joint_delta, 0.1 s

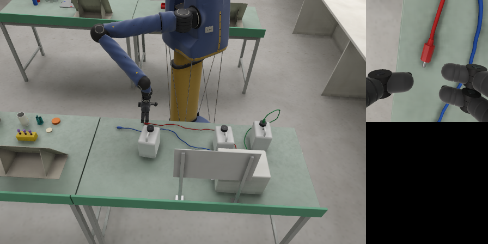R joints 87 109 -121 125 -67 -22 133, 247 -681 66, -6 -9 -99, 87 -49 -1, 31, tips 0 -27 158, 15 26 160, -15 26 160. Torso joints 933. Base. Camera 1556 -1357 1577, -54 43 -73, 58 81 5

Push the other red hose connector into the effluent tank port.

R491459461492543485547499t500500500i500500500m500500500 B500500500
